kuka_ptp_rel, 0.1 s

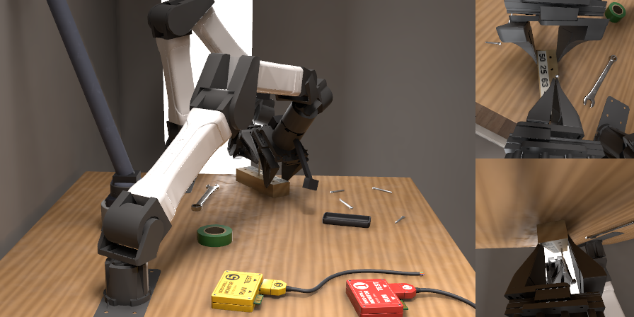R joints 59 58 43 61 54 -60, 281 207 29, -38 52 -77, -81 -58 0, 44. L joints -39 -9 147 60 48 64, 239 259 65, 24 -67 -70, -94 -34 1, 3. Camera 265 -1215 458, -5 97 -26, 100 5 0

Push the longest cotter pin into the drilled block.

R: GRIP(69.7)
L: PTP_REL {A1 0.23, A2 0.00, A3 0.38, A4 -0.69, A5 0.23, A6 0.16}
L: GRIP(23.8)
